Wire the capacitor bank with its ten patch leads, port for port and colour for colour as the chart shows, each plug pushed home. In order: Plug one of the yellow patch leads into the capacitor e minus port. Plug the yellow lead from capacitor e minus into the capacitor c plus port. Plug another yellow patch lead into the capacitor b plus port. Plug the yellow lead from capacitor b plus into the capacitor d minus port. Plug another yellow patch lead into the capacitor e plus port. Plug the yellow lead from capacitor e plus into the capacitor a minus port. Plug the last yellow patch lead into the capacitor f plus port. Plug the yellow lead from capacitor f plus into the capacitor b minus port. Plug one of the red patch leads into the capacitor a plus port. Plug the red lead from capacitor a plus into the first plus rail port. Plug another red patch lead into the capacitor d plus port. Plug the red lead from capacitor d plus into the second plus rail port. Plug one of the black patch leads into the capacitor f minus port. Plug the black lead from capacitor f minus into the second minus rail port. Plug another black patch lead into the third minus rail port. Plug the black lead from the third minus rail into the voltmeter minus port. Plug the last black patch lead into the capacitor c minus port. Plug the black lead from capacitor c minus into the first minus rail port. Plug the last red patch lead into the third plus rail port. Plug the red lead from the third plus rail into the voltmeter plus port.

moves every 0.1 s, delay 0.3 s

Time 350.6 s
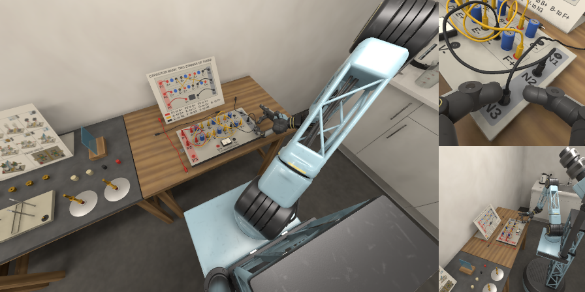C555 R556675407420549534532488594028t500473659i530623658m500524660r470625657e592532347

R516480494487500490500
R510480496481499486500
R506479498476499483500
R505480499475497481500
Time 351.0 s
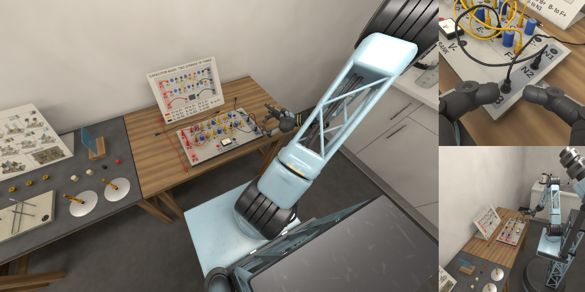C555 R563669404423556530532493594026t500474657i530623658m500523660r470625657e585524342

R505480500475495481500
R505479499475494481500
R505477499474492481500
R505474499475490481500
